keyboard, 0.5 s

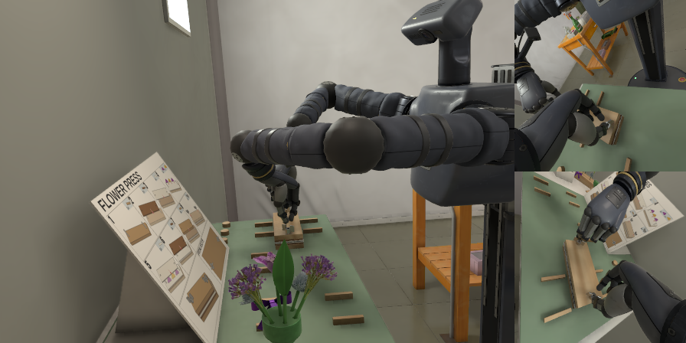R 52 337 1135, 0 100 1, -68 1 -73, 4, tips 15 34 123, 16 62 125, 6 43 73, -10 40 65, -22 39 59. L 48 337 978, 1 100 -1, -68 0 -73, 0, tips 16 -38 122, 16 -57 123, 6 -44 73, -10 -40 65, -21 -39 59. Base. Camera 423, -2 21 98, 100 8 0

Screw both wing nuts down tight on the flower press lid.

R> q38 z3 thumb -1 -4 1 index -1 2 1 middle 0 0 -1 L> d1 q39 z7 thumb -1 15 5 index -1 -11 5 middle 0 0 2 ring 0 0 2 little 0 0 2
